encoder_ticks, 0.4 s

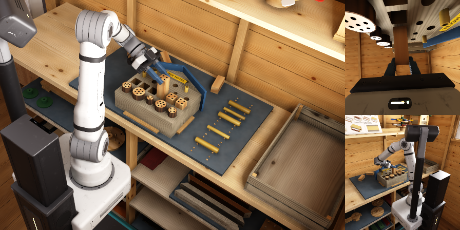R joints -24 12 120 -54 87 -43, 443 -26 1070, 0 -88 -47, 100 1 -1, 33. Torso joints 441. Base. Camera -523 -658 2049, 60 36 -71, 58 -81 9
1774,2181,3417,1435,3039,1554,33,441,0,0,2048

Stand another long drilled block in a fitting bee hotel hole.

1774,2196,3425,1435,3025,1572,0,441,0,0,2048
